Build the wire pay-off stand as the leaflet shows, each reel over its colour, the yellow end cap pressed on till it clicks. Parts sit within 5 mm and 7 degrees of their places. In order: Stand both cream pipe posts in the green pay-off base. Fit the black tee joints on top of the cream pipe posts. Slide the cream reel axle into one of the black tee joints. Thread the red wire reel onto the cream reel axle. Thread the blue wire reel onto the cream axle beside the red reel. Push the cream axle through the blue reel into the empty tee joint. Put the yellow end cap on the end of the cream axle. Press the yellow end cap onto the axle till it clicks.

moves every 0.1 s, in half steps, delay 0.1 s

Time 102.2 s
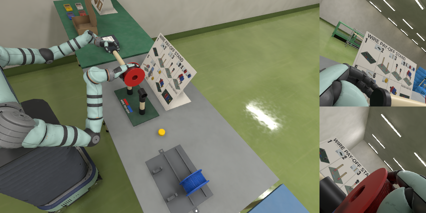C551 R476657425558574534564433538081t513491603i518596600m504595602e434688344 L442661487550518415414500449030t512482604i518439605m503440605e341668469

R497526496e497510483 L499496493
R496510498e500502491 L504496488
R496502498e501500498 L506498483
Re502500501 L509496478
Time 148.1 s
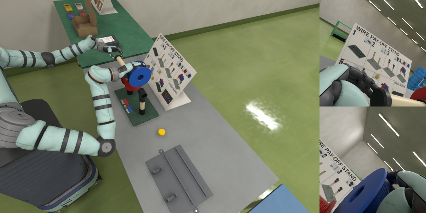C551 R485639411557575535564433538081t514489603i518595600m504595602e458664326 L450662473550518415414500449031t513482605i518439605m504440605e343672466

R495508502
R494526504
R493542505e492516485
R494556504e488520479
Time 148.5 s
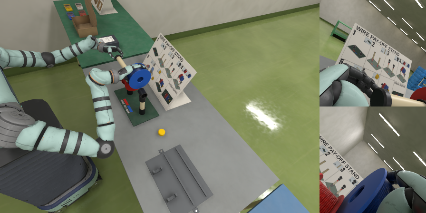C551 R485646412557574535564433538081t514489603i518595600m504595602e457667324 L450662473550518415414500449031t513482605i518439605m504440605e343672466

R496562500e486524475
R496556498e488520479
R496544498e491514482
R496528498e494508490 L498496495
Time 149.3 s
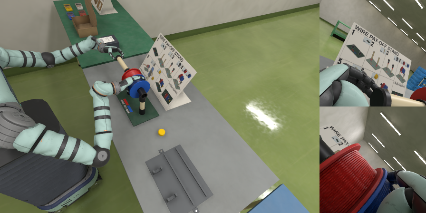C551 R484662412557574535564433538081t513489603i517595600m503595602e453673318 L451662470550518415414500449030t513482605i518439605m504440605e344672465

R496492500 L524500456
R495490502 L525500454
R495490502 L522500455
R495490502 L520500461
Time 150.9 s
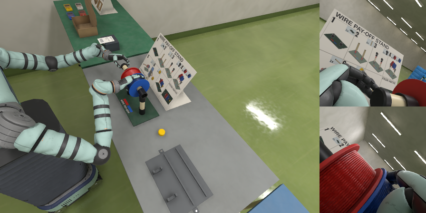C551 R484661413557575535564433538081t513489603i518595600m503595602e453673321 L463662452550517415414500449030t513482605i518439605m504440605e351674458

L520498461
R496492500 L517498466
R496492500 L511498474
R494492499 L504498482
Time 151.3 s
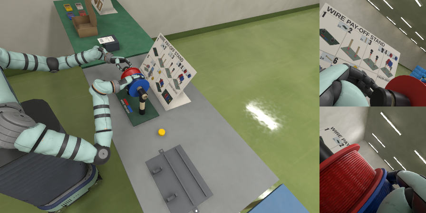C551 R484661414557575535564433538081t513489603i517595600m503595602e453673321 L466662446550518415414500449030t513482605i518439605m504440605e354674456

R495492497
R497492496
R499492493
R501492489
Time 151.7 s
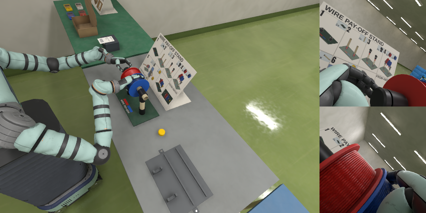C551 R484661413557575535564433538081t513489603i518595600m504595602e453673320 L466662445550517415414500449030t513482605i518439605m504440605e354674456

R501492489
R499492493
R498492495
hold
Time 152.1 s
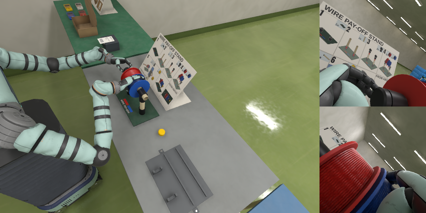C551 R484661412557575535564433538081t514489603i518595600m504595602e453673319 L467662445550517415414500449030t513482605i518439605m504440605e354674456

hold
hold
R496496498t499513502i499493502m500492502 L497500496t500486497i499509498m500504499
R496498498t500499500i500500501m500500501 L497502496t500499500i500501500m500501500
Ri500501500m500501500 Lt500501500i500499500m500499500
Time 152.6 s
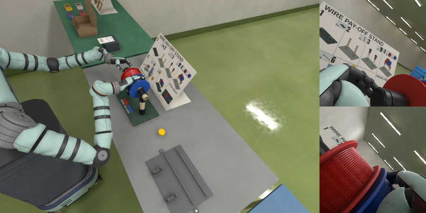C551 R484661412557574535564433538081t514488603i518595600m504595602e453673319 L466662445550517415414500449032t513483605i518438605m504440606e354674456

Rt500499500i500501499m500502498 Lt500501500i500499500m500498500
Rt500499500i500503498 Lt499502500i500499500m500498500
R500498500t500499499i500504497m500503497 Li500499500m500498500
Rt500493496i500510493m500508494
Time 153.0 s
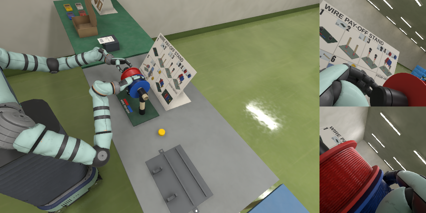C551 R484661412557574535564433538081t514486602i518598598m504597600e453673319 L467663445550518415414500449036t513485605i519436605m504438606e354674456

Rt499488491i500510493m500508495
Rt498490493i500507495m500505497
Rt497497497i500502499m500500501 L497494501
Rt500501500i500499501m500497502
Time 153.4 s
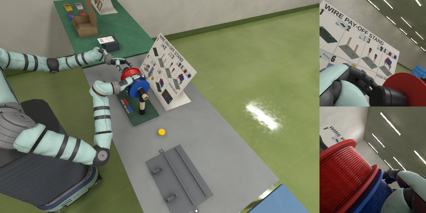C551 R484661412557574535564433538081t512475595i518607592m504604596e453673319 L467662445550518415414500449037t513486605i519435605m504437606e354674456

Ri500497503 L496496500
Rt501501501i500496503 Lt500501500
Ri500495504 Li500501500
hold
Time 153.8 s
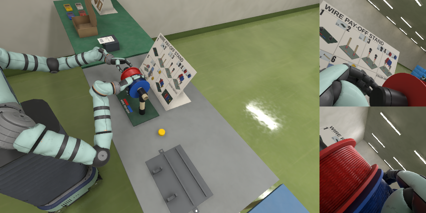C551 R484661412557574535564433538081t513477596i518603595m504602598e453673319 L467662445550518415414500449038t513486605i519435605m504437606e354674456

hold
hold
Li499501500
hold
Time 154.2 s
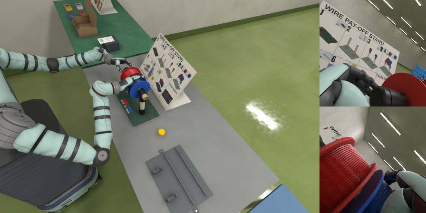C551 R484661412557574535564433538081t513477596i518601597m504602598e453673319 L467662445550518415414500449038t513487605i518436605m504437606e354674456

hold
hold
hold
hold
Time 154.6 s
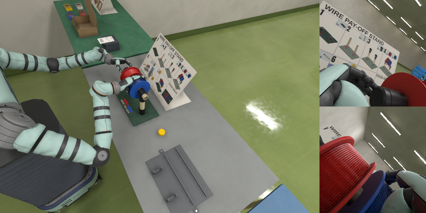C551 R484661412557574535564433538081t513477596i518601597m504602598e453673319 L467662445550518415414500449038t513487605i518436605m504437606e354674456

hold
Li501501500
R496494498t500496497i500505497m500504497 L497496501t500503500i501496500m500496500
R491488496t500492493i500509493m500509493 L493496505t500506500i500491500m500492500
R485480490i500508493e504496502 L488496510i500493500
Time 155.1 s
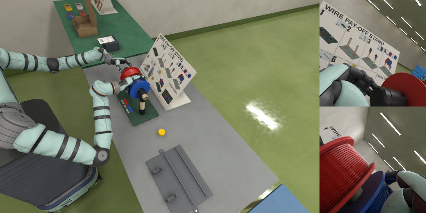C551 R484660412557574535564433538081t513474594i518605594m504605595e453673319 L466662445550518415414500449044t513489605i518432605m504433606e354674456

R476468486i500505495e503496504 L486494515i499497500
R468456480t500498498e500498509 L484492519t500495500i500504500m500505500
R466448474498500499500e501498512 L485494517t500495500m500505500
R472444471496500498500t500503503i500497503m500497503e505494512 L488494512i500505500m500506500
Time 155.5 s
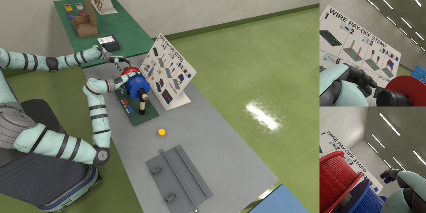C551 R478652407557574535564433538081t513469589i518610590m504610591e453673320 L464662449550518415414500449044t513488605i518432606m504433606e352674458

R493442465491496500500t500509507i500491507m500491507 Lt500496500i500505500m500506500
R518444460485492499500t500511509i500488509m500488509 Lt500496500i500505500m500506500
R542454452480488499500t500509507i500488509m500488509 Lt500496500i500506500m500506500
R558466446478486500500t500506504i500488508m500488508 Lt500496500i500506500m500506500
